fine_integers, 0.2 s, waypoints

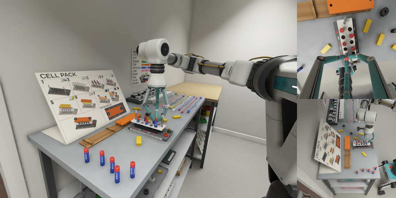R 441 -136 82, -3 -3 -100, -73 -69 4, 9, tips 0 -10 199, 10 6 199, -9 6 199. Base. Camera 278 393 325, 35 -90 -27, -93 -37 5
44087,-13637,8242,28492,-12289,-246,872,0,-952,19860,976,612,19897,-941,614,19866,0,0,0

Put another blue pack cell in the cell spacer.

44086,-13571,7044,28630,-12350,-48,0,0,260,19444,-605,-374,19228,694,-284,19150,0,63,0
